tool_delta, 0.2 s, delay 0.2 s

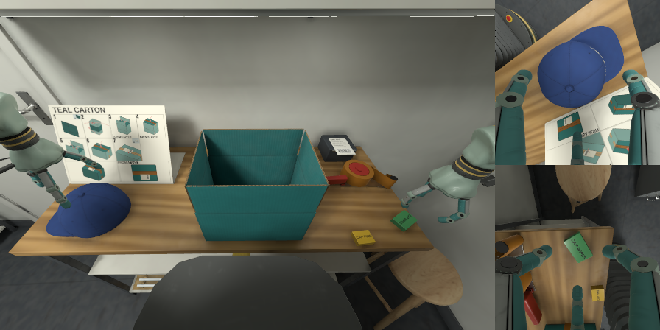R 535 468 298, 0 100 0, -52 0 -85, 86, tips 0 -51 147, 44 25 147, -45 26 146. L -528 410 336, 0 100 0, -100 0 0, 142, tips 0 82 147, 71 -41 147, -71 -41 147. Base. Head 0 45. Camera 1366, 0 71 71, 100 0 0

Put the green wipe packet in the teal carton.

R494500537500500501501t500500500i500501500m500500500 L500500500t500500500i500500500m500500500 B500500500 E499500
